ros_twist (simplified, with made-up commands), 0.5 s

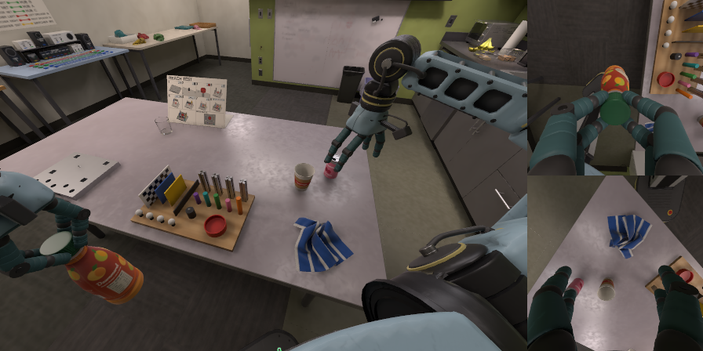R 374 -413 1115, 0 0 -100, 0 100 0, 112, tips 19 -66 131, 19 66 131, -19 66 131, -19 -66 131. L 376 187 1147, -1 0 -100, 74 -67 -1, 16, tips 19 16 130, 19 -16 130, -19 -13 130, -19 12 130. Base. Camera 127 -35 1425, 64 -31 -71, -43 -90 0

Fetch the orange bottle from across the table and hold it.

right_twist: {linear: {x: -0.001, y: -0.001, z: 0.000}, angular: {x: 0.00, y: 0.00, z: 0.00}}
right_gripper: {position: 0.112}
right_thumb: {thumb_x: 0.000, thumb_y: 0.000, thumb_z: 0.000}
right_index: {index_x: 0.000, index_y: 0.000, index_z: 0.000}
right_middle: {middle_x: 0.000, middle_y: 0.000, middle_z: 0.000}
right_ring: {ring_x: 0.000, ring_y: 0.000, ring_z: 0.000}
left_twist: {linear: {x: 0.000, y: -0.001, z: 0.000}, angular: {x: 0.00, y: 0.00, z: 0.00}}
left_gripper: {position: 0.000}
left_thumb: {thumb_x: 0.000, thumb_y: 0.000, thumb_z: 0.000}
left_index: {index_x: 0.000, index_y: 0.000, index_z: 0.000}
left_middle: {middle_x: 0.000, middle_y: 0.000, middle_z: 0.000}
left_ring: {ring_x: 0.000, ring_y: 0.000, ring_z: 0.000}
cmd_vel: {linear: {x: 0.007, y: 0.010}, angular: {z: -0.007}}
